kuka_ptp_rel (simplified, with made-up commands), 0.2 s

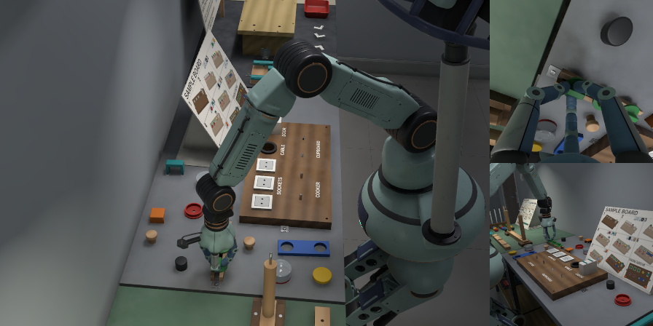R joints -27 42 100 -8 31 125, 432 240 789, 1 0 -100, -1 -100 0, 9, tips 0 -11 147, 11 6 147, -13 7 146. Torso joints 258. Base. Camera 263 1241 1982, 8 -76 -64, -99 -10 0

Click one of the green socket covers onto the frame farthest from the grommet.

PTP_REL {A1 -0.03, A2 -0.29, A3 0.26, A4 -0.01, A5 0.04, A6 0.03}
GRIP(0.0)
SET_thumb({thumb_x 0.0, thumb_y 3.3, thumb_z -2.3})
SET_index({index_x -4.5, index_y -3.0, index_z -4.7})
SET_middle({middle_x 4.4, middle_y -3.9, middle_z -3.7})
